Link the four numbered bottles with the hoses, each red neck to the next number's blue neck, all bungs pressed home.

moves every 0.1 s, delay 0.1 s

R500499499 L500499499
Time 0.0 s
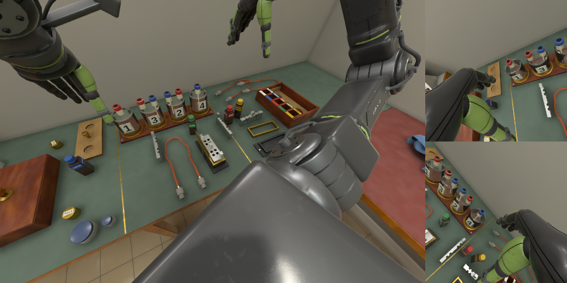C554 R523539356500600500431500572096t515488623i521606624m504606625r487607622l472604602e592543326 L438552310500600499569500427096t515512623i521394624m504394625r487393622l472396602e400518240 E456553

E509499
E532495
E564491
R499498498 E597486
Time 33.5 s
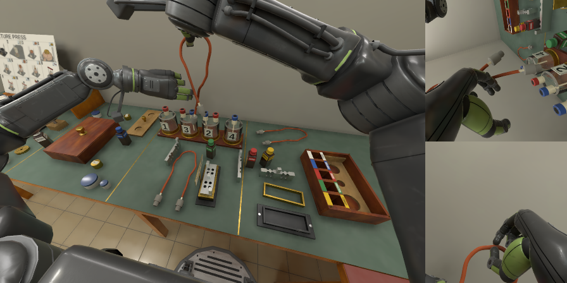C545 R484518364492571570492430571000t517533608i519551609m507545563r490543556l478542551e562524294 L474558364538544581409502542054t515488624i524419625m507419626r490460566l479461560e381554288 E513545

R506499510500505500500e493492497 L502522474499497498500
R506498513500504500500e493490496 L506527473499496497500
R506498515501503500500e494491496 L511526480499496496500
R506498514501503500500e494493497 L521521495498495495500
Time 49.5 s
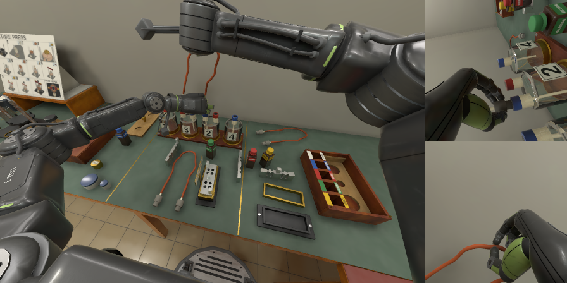C545 R489527376498571571499429571000t517533608i519551609m507545563r490543556l478542551e561520292 L493585382533549581406511531016t515472625i524443625m507440625r490458556l478458551e397564305 E513545

L498508501
hold
L499504501
hold
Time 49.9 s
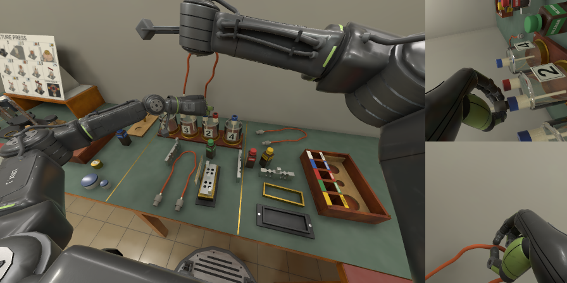C545 R489527376498571571499429571000t517533608i519551609m507545563r490543556l478542551e561520292 L493587383533548581406512532015t515472625i524443625m507440625r490458556l478458551e397566305 E513545

hold
L498506502
L497509503
L496512503
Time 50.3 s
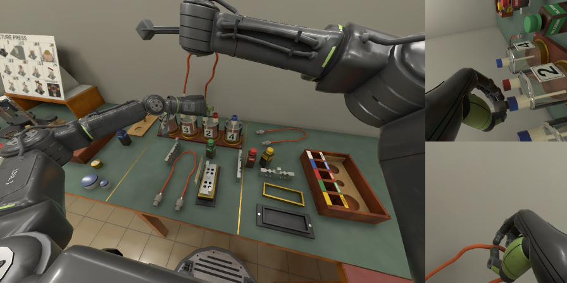C545 R489527376498571571499429571000t517533608i519551609m507545563r490543556l478542551e561520292 L492587383533548581406512532015t514472625i524442626m507440625r490458556l478458551e397566305 E513545

L496515503
L495517504
L495517506
L494516507
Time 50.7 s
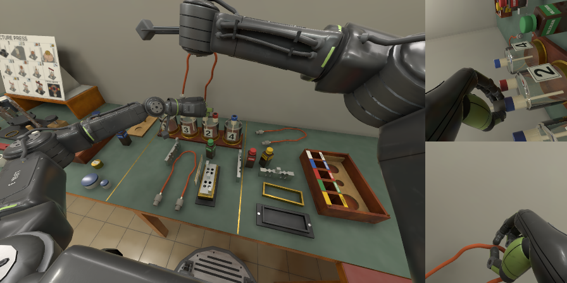C545 R489527376498570571499429570000t517533608i519551609m507545563r490543556l478542551e560520293 L492588383534547581406513532015t514471624i524442626m507439625r490458556l478458551e397568305 E513545

L494516507
L493516507
L492516506
L493516504
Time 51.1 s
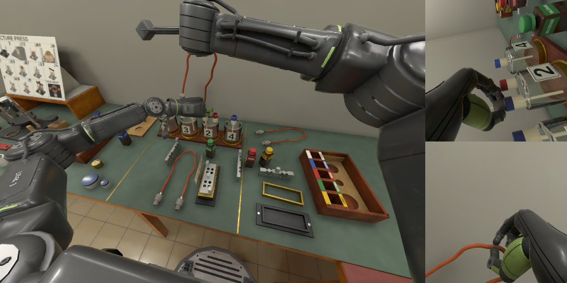C545 R489526376498570571499429570000t517533608i519551609m507545563r490543556l478542551e560520293 L492589384535547581406513532015t514469624i524440626m507438626r490458556l478458551e396569305 E513545

L495515503e499497500
L497510502
L499504502
L502499500
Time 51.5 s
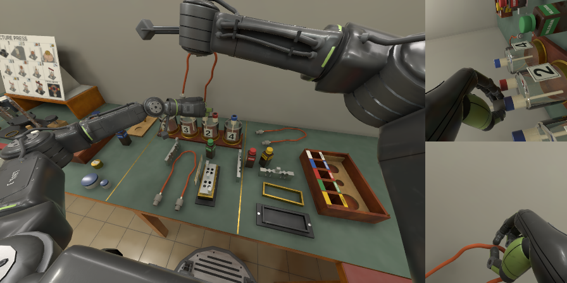C545 R489526376498570571499429570000t517533608i519551609m507545563r490543556l478542551e560520293 L492588383534547581406513532015t514469624i524440626m507437626r490458556l478458551e396567305 E513545

L503495498
L503495498
Lt502474490i497514495m499513494r500499500
hold
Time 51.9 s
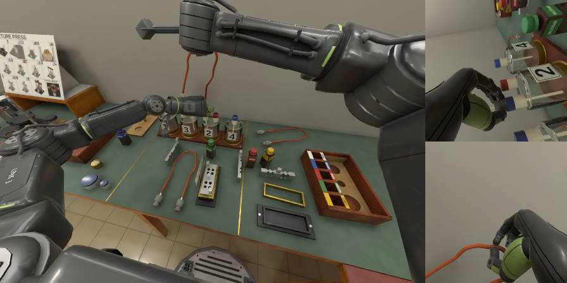C545 R489527376498571571499429571000t517533608i519551609m507545563r490543556l478542551e561520292 L493588382533549580406512531015t515471625i524441626m507439625r490458556l478458551e397565304 E513545

hold
hold
hold
hold
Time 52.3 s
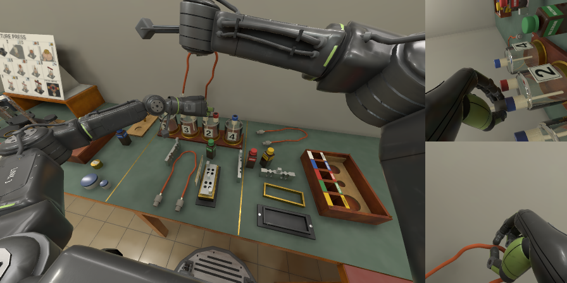C545 R489527376498571571499429571000t517533608i519551609m507545563r490543556l478542551e561519291 L493588382533549581406511531015t515471625i524442626m507439625r490457556l478458551e397564304 E513545

hold
hold
hold
L502497498t501477492i498511496m499510496
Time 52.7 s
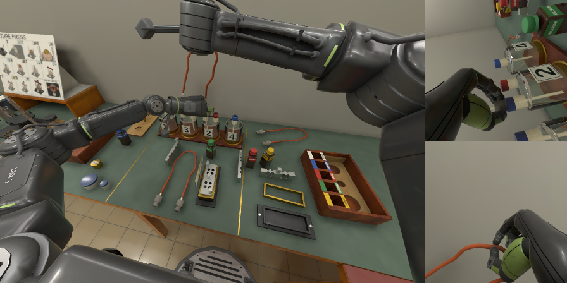C545 R489527376498571571499429571000t517533608i519551609m507545563r490543556l478542551e561519291 L493588382533549581406511531016t515471625i524442626m507439625r490457556l478458551e397564304 E513545

L502499498t500490498i499505499m499504499
Lt500501500i500499500m500499500
L501499497t500503500i500497500m500497500
L499497493t500504500i500495500m500495500
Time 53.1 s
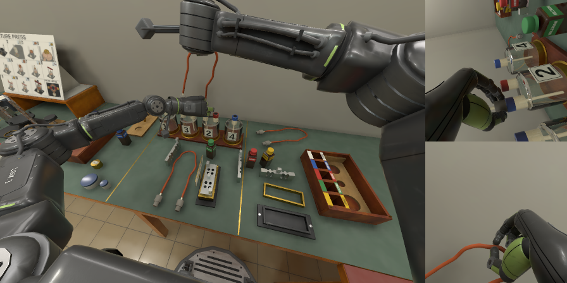C545 R489527376498571571499429571000t517533608i519551609m507545563r490543556l478542551e561519292 L493588382533549581406511531018t515473625i524441626m507438626r490457556l478458551e397564304 E513545

L496496486t500511499i500483499m500487499r500501502l500501503
L492493479500500502500t500516499i500479499m500482499r500502506
L488489473500499503500t500511500m500486500r500501505l501502506
L483482469501498505500t500505500i500492500m499493500l501501503
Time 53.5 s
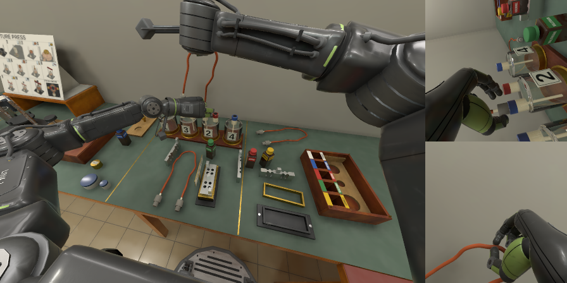C545 R489527376498571571499429571000t517533608i519551609m507545563r490543556l478542551e561520292 L491586377532549581406510531042t515483624i524426625m507426625r490459559l478459553e393563301 E513545

L479477467502497508500r500500502l500500502
L476472471502497509500r500500502l500500502
L475468476501497509500r500500502
L474465481501497508500i500501500r500500502
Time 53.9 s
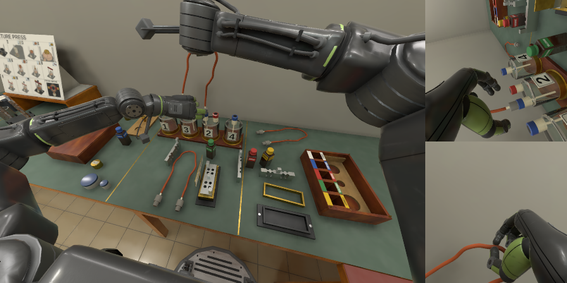C545 R489527376498571571499429571000t517533608i519551609m507545563r490543556l478542551e561520292 L481576364524550583404500528055t515488624i524418625m506419625r490459563l478460556e384556292 E513545

L473465486501498508500r500500502l500500502
L477468492502498508500
L482473497502498507500r500501501e498491495
L490482503501498506500r500501501l501501501e501491501
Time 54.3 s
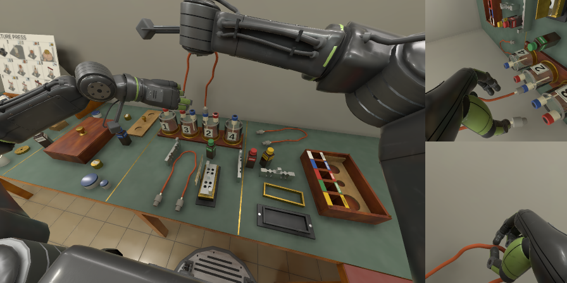C545 R489527376498571571499429571000t517533608i519551609m507545563r490543556l478542551e561520292 L469562359515550585404488524054t515488624i524419625m506419625r490459565l478460559e380552285 E513545

L496489507501498505500
L500494505l501500500
L501497501500499501500
hold
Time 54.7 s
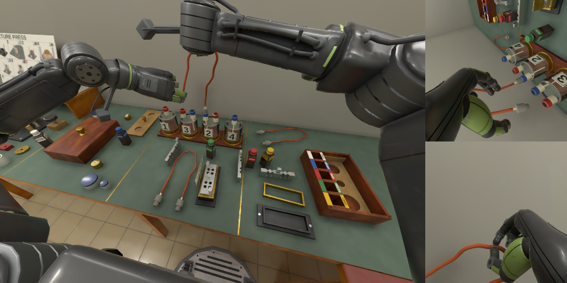C545 R489527376498571571499429571000t517533608i519551609m507545563r490543556l478542551e561520292 L466557361509550586404480521054t515488624i524419625m506419625r490460566l479461560e380549286 E513545

hold
L501500499
L501504502502501500500
L502509506503501499500
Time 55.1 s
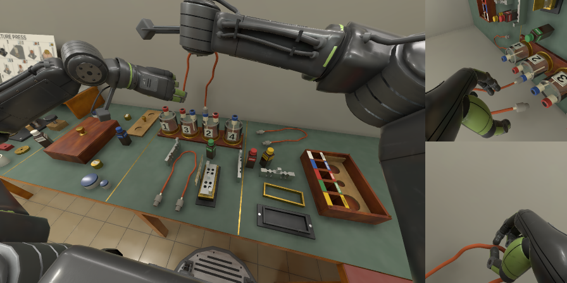C545 R489527376498571571499429571000t517533608i519551609m507545563r490543556l478542551e561520292 L466557361509550586404480521054t515488624i524419625m506419625r490460566l479461559e381549287 E513545

L504515511505501498500
L505519515507502498500
L504520517509503497500
L504519517510504496500
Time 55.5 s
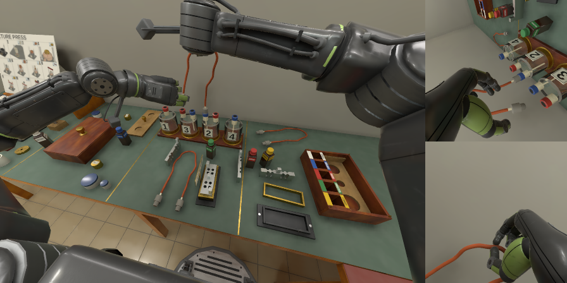C545 R489527376498571571499429571000t517533608i519551609m507545563r490543556l478542551e561520292 L467563366511543589404481521054t515488624i524419625m506419625r490460566l479461559e381552287 E513545

L504513513509503496500
L503507509507502497500
L502502504504501499500
L501500500
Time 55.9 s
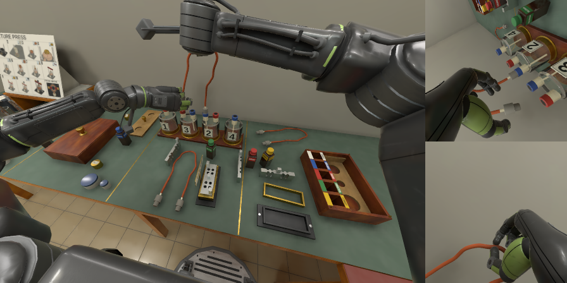C545 R489527376498571571499429571000t517533608i519551609m507545563r490543556l478542551e561520292 L469569373518531594404484524054t515488624i524419625m506419625r490460566l479461559e381555286 E513545

L501498498501500500500
hold
L501499499
L501499500t500495500i500505500m500505500
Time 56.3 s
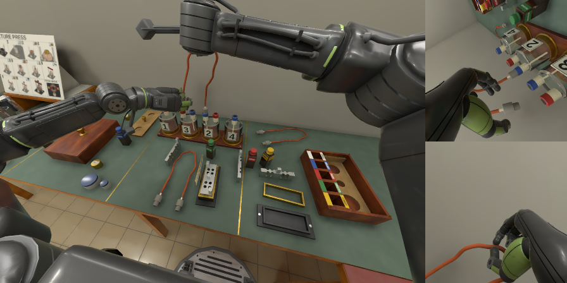C545 R489527376498571571499429571000t517533608i519551609m507545563r490543556l478542551e561520292 L469569373518529594404483524054t515488624i524419625m506419625r490460566l479461559e380555286 E513545

L503500507498500501500
L504502514497499502500t500495500i500505500m500505500
L505503517497499502500t500496500i500505500m500505500
L505503515498500502500t500496500i500505500m500505500
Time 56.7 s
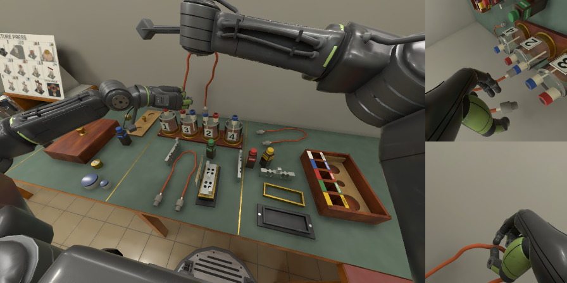C545 R489527376498571571499429571000t517533608i519551609m507545563r490543556l478542551e561520292 L469570377517532593404483523045t515484624i524424625m506424625r490460566l479461559e383555290 E513545

L503501508499500501500t500496500i500505500m500504500
Lt500496500i500505500m500504500
Lt500496500i500505500m500504500
Lt500496500i500505500m500504500
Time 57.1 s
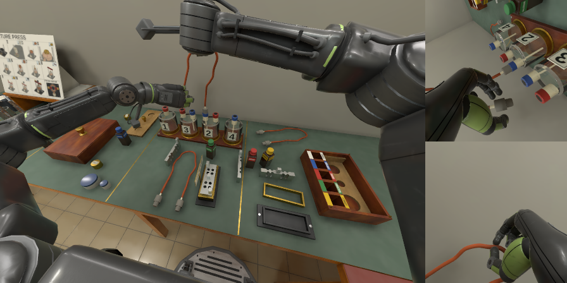C545 R489527376498571571499429571000t517533608i519551609m507545563r490543556l478542551e561520292 L470572381516534593405482524035t515479624i524430625m506429625r490460566l479461559e385556293 E513545

Lt500495500i500505500m500504500
Lt500495500i500505500m500504500
Lt500495500i500506500m500504500
Lt500495500i500506500m500504500
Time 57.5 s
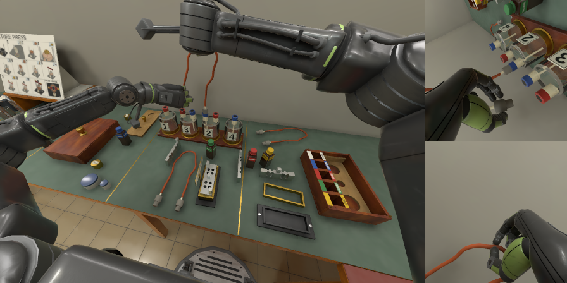C545 R489527376498571571499429571000t517533608i519551609m507545563r490543556l478542551e561520292 L470572381516534593405482523024t515474625i524436626m506434625r490460566l479461559e385556293 E513545

Lt499500500i500506500m500505500
Lt500494498i499503499m500502499
Lt501484495i498506497m500505497r500500498l500500498
Lt503473491i498509496m500508496r500500497
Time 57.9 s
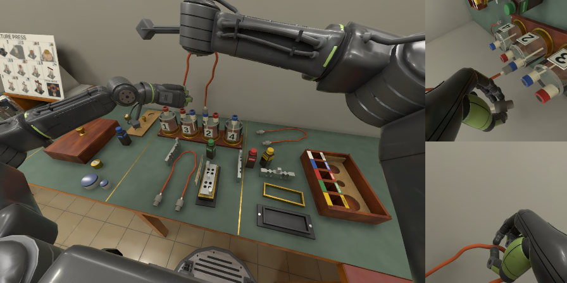C545 R489527376498571571499429571000t517533608i519551609m507545563r490543556l478542551e561520292 L470572381516534593405482523019t515474625i524441626m506438625r490460566l479461559e385556293 E513545

Lt503474491i498511496m499510496l501500497
Lt503475491i498513495m499511495r500500497
Lr500500497l501499498
Rt501504497i501498497m500500502r500499502l500499501 Ll500500498
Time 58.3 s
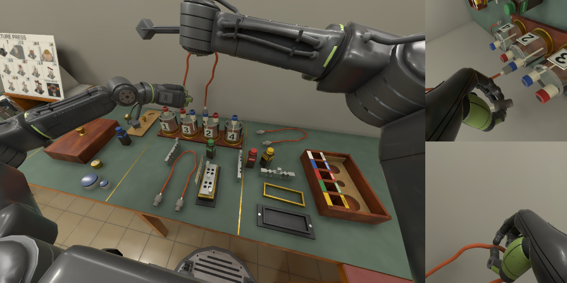C545 R489527376498571571499429571000t517533608i519551609m507545563r490543556l478542551e561520292 L470572381516534593405482523016t515470624i524440625m506437625r490460563l479461557e385556293 E513545

Rt500497499i499510499m500500504r500499504l501499503 Lm500511496r500500497l500500498
Rt500492499i498517499m500498508r500497507l501497506
Rt500490501i498518500m500499508r500498508l501498507 L501499499r500499497l500499498
Ri498510500m500500507r500499505
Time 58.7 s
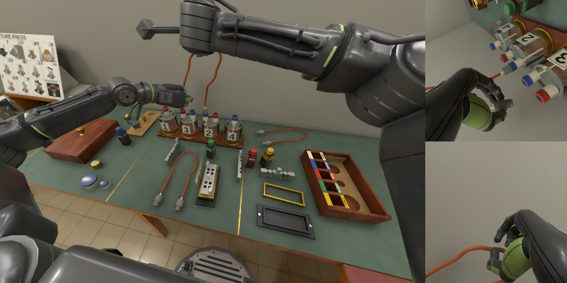C545 R489527376498571571499429571007t517530607i519560607m507544567r490541560l479540554e561520292 L470572381516534593405482523016t515470624i524441625m506437625r490460560l479460554e385556293 E513545

Rt500498499
Rr500500501l500500501 Lr500499498l500499498
hold
hold
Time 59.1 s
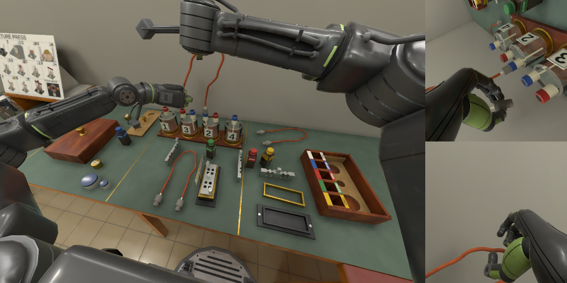C545 R489527376498571571499429571018t517524607i517570608m507544574r490540565l479539559e561520292 L470572381516534593405482523016t515470624i524441625m506437625r490459557l478459552e385556293 E513545

R501498497 L500498499r499498499
R502491490 L492498498499500499500
R505484483499500500500 L481498498498500498500
R517479477495500499500 L469499499497499496500
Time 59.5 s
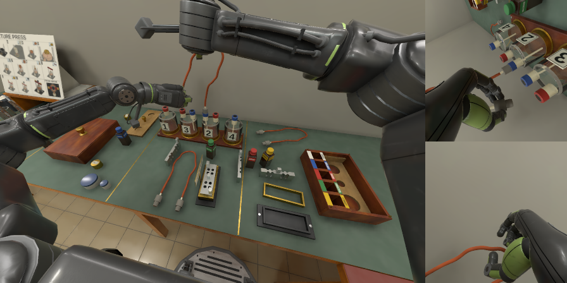C545 R489525374498571571499429571018t517524606i517570608m507544574r490540566l479539559e562519291 L469572381516535592404482524016t515470624i524441625m506437625r490457556l478459551e384556292 E513545

R531481476490499499500e527485487 L461501502495499494500
R544489482488499500500e536491487 L460503509494499491500
R551500490488499500500e538500489 L464506516493499489500
R553508497489499499500e538507491 L475511522491499488500
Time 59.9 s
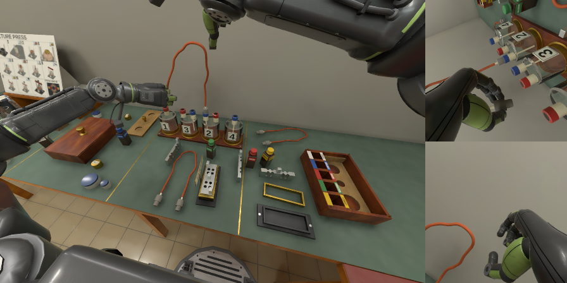C545 R505519365498580560498440580018t517524606i517570608m507544574r490540566l479539559e578514286 L451574385519540589403495523016t515470624i524441625m506437625r490457556l478459551e380558285 E513545

R552511500490499499500e536510491 L486514524490500487500
R551513501491499500500e534512490 L494514518493499490500
R550516500492499500500e532514489 L498513509496499494500
R549516500493500499500e530515489 L500506502
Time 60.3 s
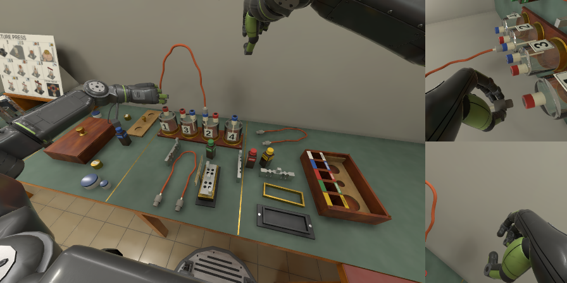C545 R524524365498587549496451587018t517524606i517570608m507544574r490540566l479539559e590518281 L445580393525547584403513522016t515470624i524441625m506437625r490457556l478459551e383561289 E513545

R549518501494500499500e528515489
R548520503494499500500e526516488 L501498499500500500500
R549522504494500500500 L501499499
R547522505494500500500
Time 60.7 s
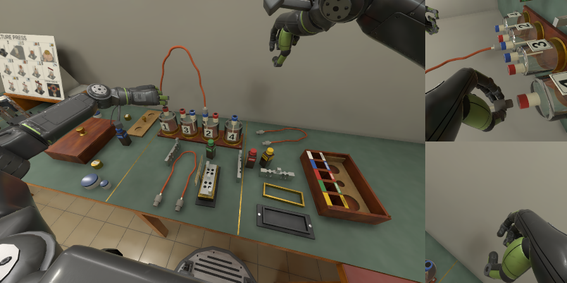C545 R546533366498592540495460592018t517524606i517570608m507544574r490540566l479539559e603525276 L445582394526548584404515521016t515470624i524441625m506437625r490457556l478459551e383563290 E513545

R546523504494499500500
R546525504494499499500
R545526504494500499500
R544528505494500500500e511514493
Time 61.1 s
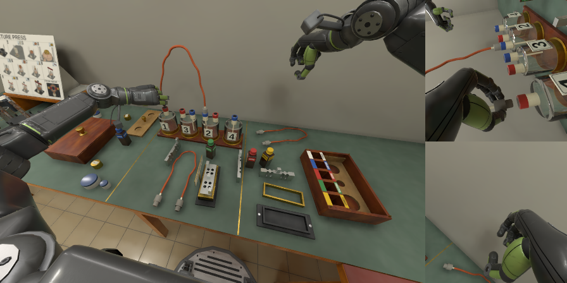C545 R566544368499595531494469595018t517524606i517570608m507544574r490540566l479539559e611533272 L445582394526548584404515521016t515470624i524441625m506437625r490457556l478459551e383562290 E513545

R543529505494500500500e509512494 Lt505475491
R542531504494500500500e508512494
R540533504494500500500
R538534505494499499500
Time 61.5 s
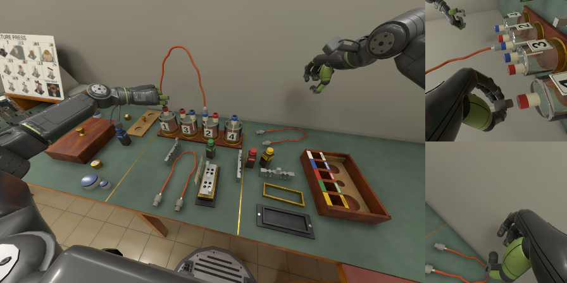C545 R585558370499598522494478597018t517524606i517570608m507544574r490540566l479539559e616539268 L444582394526548584404515521016t515470624i524441625m506437625r490457556l478459551e383563290 E513545

R537536505494499499500
R534538505494500500500
R532540504493500500500
R528542504493499499500
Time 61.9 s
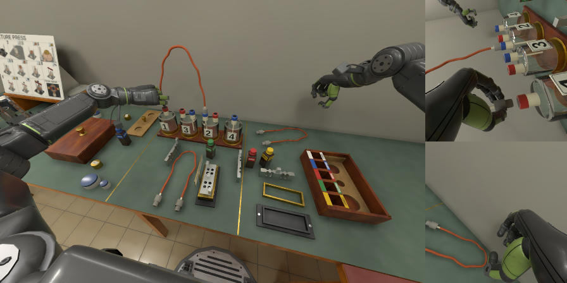C545 R601574372499599512493488599018t517524606i517570608m507544574r490540566l479539559e616546269 L444582394526548584404515521016t516470624i524441625m506438625r490457556l478459551e383563290 E513545

R525545504493499499500
R520547503495500500500
R516548502497501500500e494517508
R512549501
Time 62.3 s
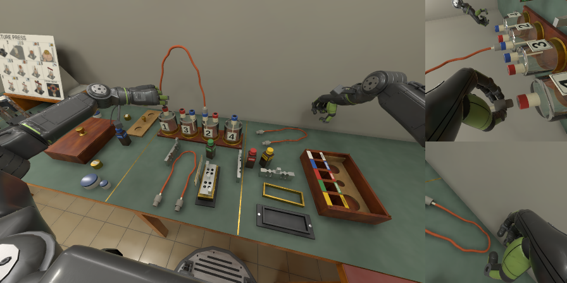C545 R612595374500600501492499600018t517524606i517570608m507544574r490540566l479539559e613554274 L444582394526548584404515521016t516470624i524441625m506438625r490457556l478459551e383562290 E513545

R508548500500500499500
R504540500
R501528500
R500514499
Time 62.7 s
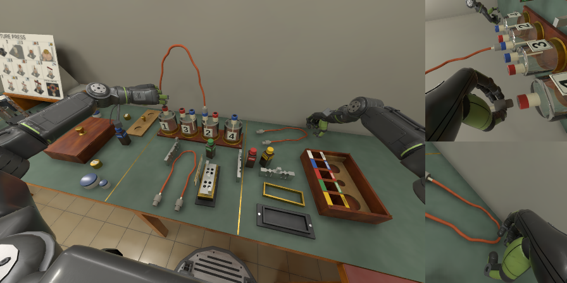C545 R616615374500600500492500600018t517524606i517570608m507544574r490540566l479539559e611562275 L444581394526548584404515521016t516470624i524441625m506438625r490457556l478459551e383562290 E513545

hold
hold
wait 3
R500499499
R499499499
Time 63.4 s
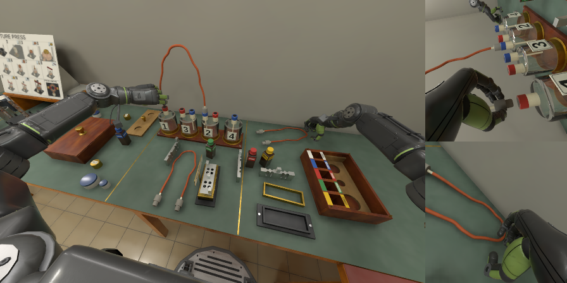C545 R616619374500600500492500600018t517524606i517570608m507544574r490540566l479539559e611564275 L444581394526548584404515521016t516470624i524441625m506438625r490457556l478459551e383562290 E513545

hold
hold
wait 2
Lt503475491m499512494
L500499499
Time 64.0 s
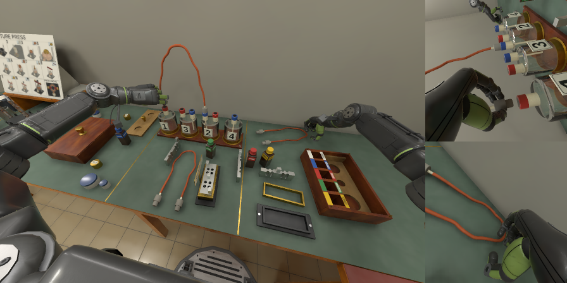C545 R616619375500600500492500600018t517524606i517570608m507544574r490540566l479539559e611564276 L444581394526548584404515521016t516470624i524441625m506438625r490457556l478459551e383562290 E513545

L500503499501500503500e500498499
L501506498503500505500e500498500
L501505498e500500500
L500506499e501500502
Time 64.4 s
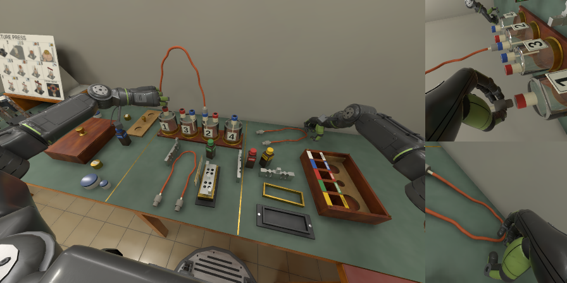C545 R616620375500600500492500600018t517524606i517570608m507544574r490540566l479539559e611564276 L444583394524547585403511522016t516470624i524441625m506438624r490457556l478459551e383562290 E513545

L499505500e501502501
L499505500
L499507500
L498507501
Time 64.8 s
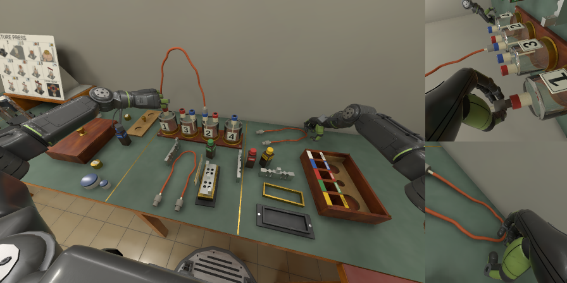C545 R616619375500600500492500600018t517524606i517570608m507544574r490540566l479539559e611564276 L444586394524547585403511522016t515470624i524441625m506438624r490457556l478459551e383563290 E513545

L498507501
hold
hold
L498503501
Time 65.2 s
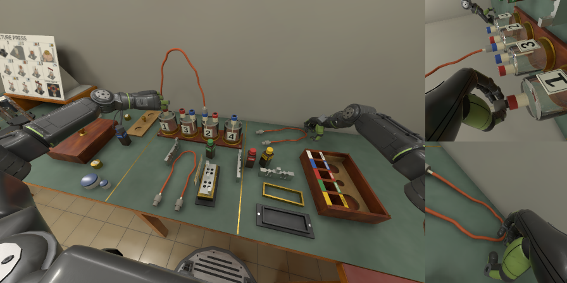C545 R616619375500600500492500600018t517524606i517570608m507544574r490540566l479539559e610564276 L444587394524547585403511522016t515470624i524441625m506438624r490457556l478459551e383563290 E513545

L498504501m500511496
L497507501
L496510501
L495513502
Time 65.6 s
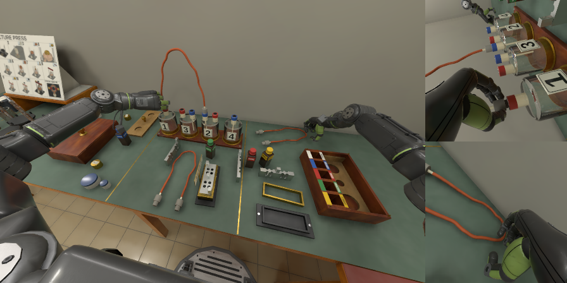C545 R616619375500600500492500600018t517524606i517570608m507544574r490540566l479539559e610564276 L444587394525546585403511522016t515470624i524440625m506438625r490457556l478459551e383564291 E513545

L494516503
L493518504
L493516504
L492516506
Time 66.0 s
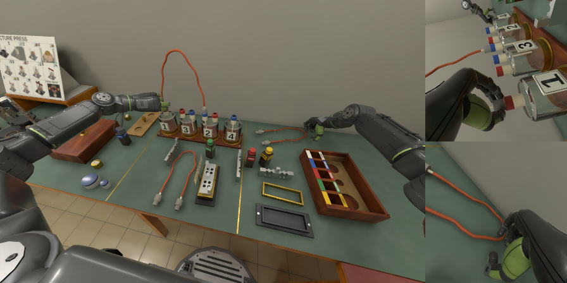C545 R615619375500600500492500600018t517524606i517570608m507544574r490540566l479539559e610564277 L443589395525546585403512523016t514469624i524440625m506437625r490457556l478459551e383565291 E513545

L492516506
L490516505
L491516504
L492516502
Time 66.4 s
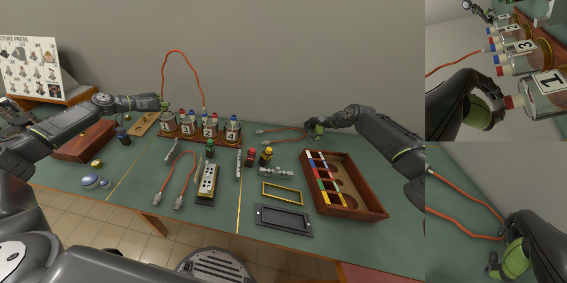C545 R615619375500600501492499600018t517524606i517570608m507544574r490540566l479539559e610564278 L443589395526545585403512523016t514468624i524438625m506435625r490457556l478459551e382566292 E513545

L494513502t504478491
L497507502
L499501501
L501497500
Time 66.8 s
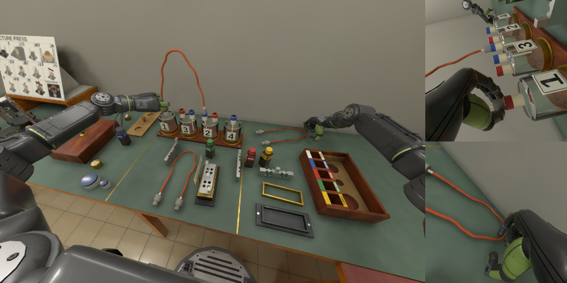C545 R615619375500600500492500600018t517524606i517570608m507544574r490540566l479539559e610564277 L443588395525546585403512522016t514468624i524438625m506436625r490457556l478459551e382565291 E513545

L502495499
L501495499
Lt502475491i497512496m500511495
hold
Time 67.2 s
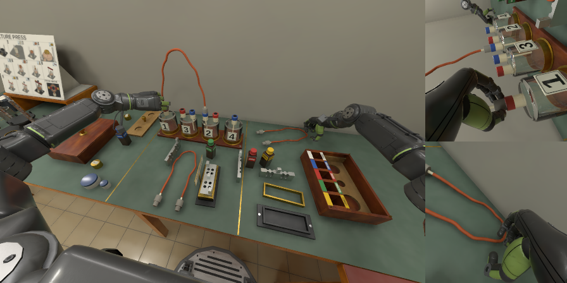C545 R616619375500600500492500600018t517524606i517570608m507544574r490540566l479539559e611564276 L444588394524548585403511522016t515469624i524440625m506437625r490457556l478459551e383564290 E513545

hold
L501497499t501486496i499507498m499506498
L501498499t500499500i500501500m499501500
Lt500502500i501498500m500498500
L500498498t500503500i500496500m500496500
L499497492t500508499i500489499m500491499r500501502l500501501
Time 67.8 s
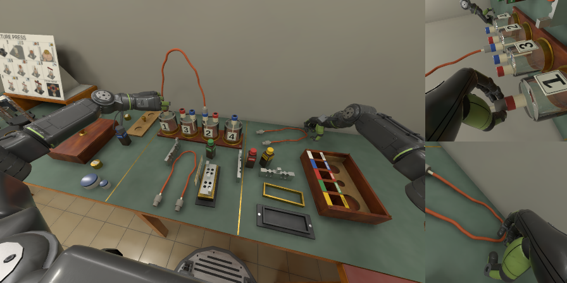C545 R616619375500600500492500600018t517524606i517570608m507544574r490540566l479539559e611564276 L444588393524547585403511522019t515472625i524439626m506436626r490457556l478459551e383564290 E513545

L497496484t500518500i500480500m500483500r500502504l500501503
L495493476500502501500t500514500i500484500m500486500r501503505
L497488469501504502500m500492500r500501506l501501505
L506481464502507502500
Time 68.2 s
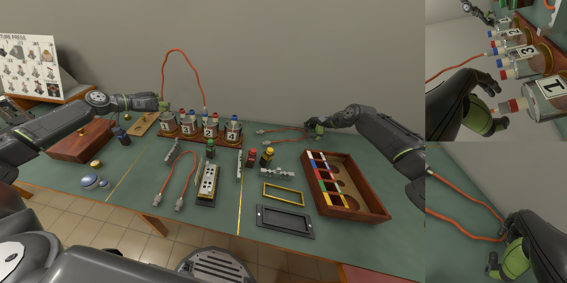C545 R616619375500600500492500600018t517524606i517570608m507544574r490540566l479539559e611564275 L443586388525547585403510523050t515486624i524421625m507421625r490459559l478460553e379562285 E513545

L517474464503509503500r500500504l500500503
L527470470503508503500l500500502
L535469476502506502500r500500502e500492503
L539469482501505501500e505493512
